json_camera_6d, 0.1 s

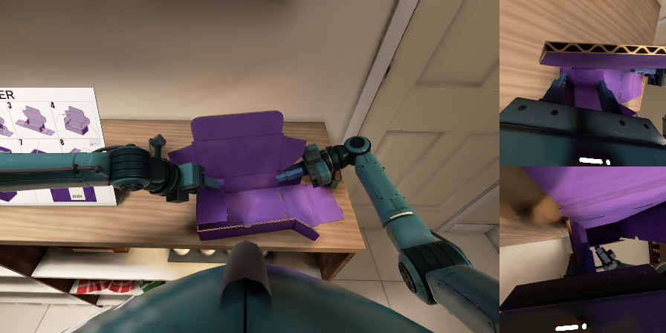R 83 26 618, -93 32 17, 13 73 -67, 3. L -114 52 560, 40 23 89, 91 -21 -36, 57. Base. Head -1 48. Camera 525, 0 -67 -74
{"right": {"position": [0.083, 0.026, 0.618], "rotation": [0.337, 0.602, 0.724, 0.127, 0.733, -0.669], "gripper": 0.003}, "left": {"position": [-0.114, 0.052, 0.560], "rotation": [-0.103, -0.949, 0.297, 0.910, -0.211, -0.358], "gripper": 0.057}, "base": [0.000, 0.000, 0.000], "head": [-0.014, 0.833]}

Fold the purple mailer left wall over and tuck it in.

{"right": {"position": [0.084, 0.027, 0.619], "rotation": [0.339, 0.600, 0.725, 0.124, 0.736, -0.666], "gripper": 0.000}, "left": {"position": [-0.111, 0.061, 0.571], "rotation": [-0.096, -0.974, 0.204, 0.969, -0.139, -0.206], "gripper": 0.048}, "base": [0.000, 0.000, 0.000], "head": [-0.016, 0.833]}
